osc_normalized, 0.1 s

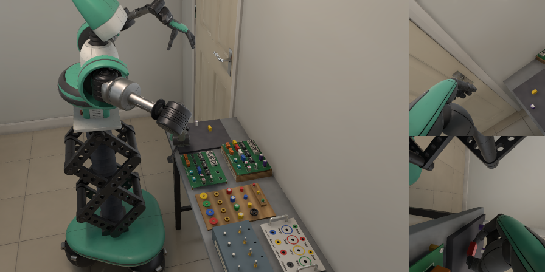R 357 -60 21, 62 41 -67, -55 84 0, 12, tips 15 26 124, 16 63 125, 7 44 64, -10 41 57, -22 41 52. L 400 201 390, 0 0 -100, -100 0 0, 96, tips 15 12 123, 21 -106 124, 4 -106 125, -13 -107 122, -28 -104 102. Base. Camera 30 -1479 1119, 23 77 -59, 96 -27 2

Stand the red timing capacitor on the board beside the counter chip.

[0.002, -0.006, 0.016, -0.006, 0.009, 0.000, 1.00, 0.000, 0.000, 0.000, 0.000, 0.000, 0.000, 0.000, 0.000, 0.000, 0.000, 0.000, 0.000, 0.000, 0.000, 0.000, 0.000, 0.000, 0.000, 0.000, 0.000, 0.000, -1.00, 0.000, 0.000, 0.000, 0.000, 0.000, 0.000, 0.000, 0.000, 0.000, 0.000, 0.000, 0.000, 0.000, 0.000, 0.000, 0.000, 0.000, 0.000]
